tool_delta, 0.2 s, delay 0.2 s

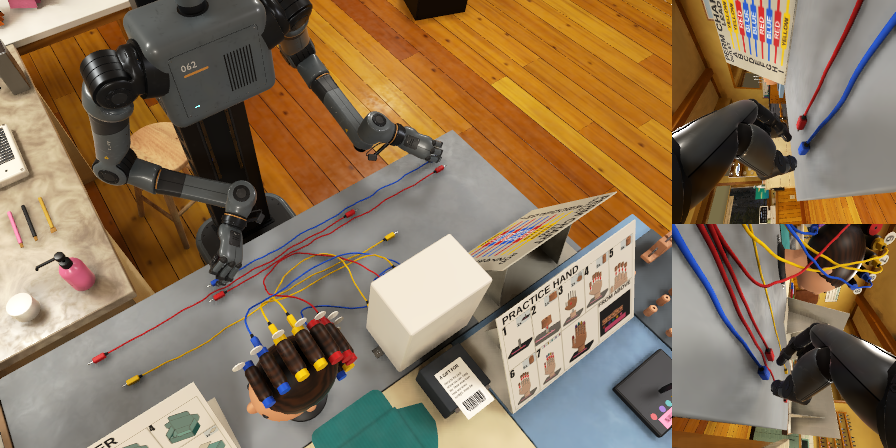R -331 1157 580, -64 64 -42, 38 -20 -90, 12, tips 17 26 123, 25 66 125, 6 44 75, -13 40 67. L 281 1156 993, 62 65 44, -70 21 68, 12, tips 16 -27 124, 25 -66 125, 6 -44 75, -13 -40 67. Camera 1196, -1 84 54, 100 1 0

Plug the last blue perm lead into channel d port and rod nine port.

R516495515499501500499t500500500i500500500m500500499r500500500 L516504515500500500499t499499499i500500500m500500500r500500499
